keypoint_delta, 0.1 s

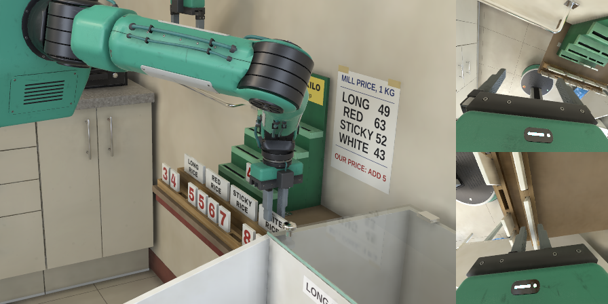R 118 580 1322, 0 100 0, 88 0 48, 24. L -113 276 1883, 0 100 0, 62 0 -78, 110. Base. Camera 675, 1 31 95, 100 -2 0

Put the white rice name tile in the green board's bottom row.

R499508500501499500501499500 B500500500
